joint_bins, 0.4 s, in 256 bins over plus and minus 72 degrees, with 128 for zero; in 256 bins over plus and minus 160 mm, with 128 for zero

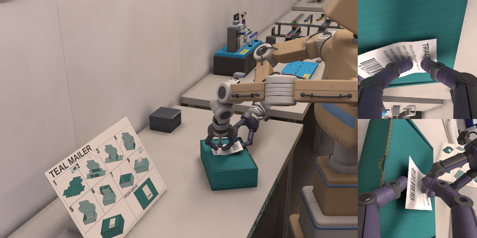R joints 72 40 -117 115 15 -21 92, 408 -31 910, 48 78 -40, 56 8 82, 19, tips 0 -20 146, 0 16 147. L joints 94 0 -114 58 -44 27 -22, 480 -15 894, 0 -47 -89, 100 -3 1, 10, tips 0 13 143, 0 -14 144. Torso joints 503. Base. Camera 567 1456 1662, 4 -91 -40, -100 -3 -3

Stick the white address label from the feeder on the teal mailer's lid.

126 133 127 135 130 125 123 37 128 129 128 128 128 128 128 128 128 128 128 128 128 73 128 132 129 128 125 129 128 128 128 128
